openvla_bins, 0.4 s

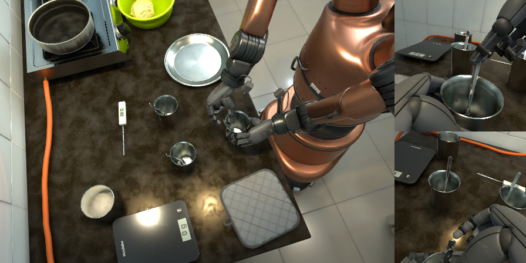R 76 -33 833, 30 80 53, -94 16 29, 11, tips 13 22 105, 13 56 105, 5 37 62, -9 34 55. L 124 -14 891, -63 -19 75, 61 -73 32, 60, tips 13 -4 105, 18 -76 106, 3 -76 105, -10 -74 102. Camera 872, -4 -42 -91

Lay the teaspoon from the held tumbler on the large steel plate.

128 129 129 128 128 128 33 128 130 128 128 126 128 128 128 128 128 128 128 128 128 128 128 128 128 139 128 128 128 128 128 128 128 129 128 128 128 128
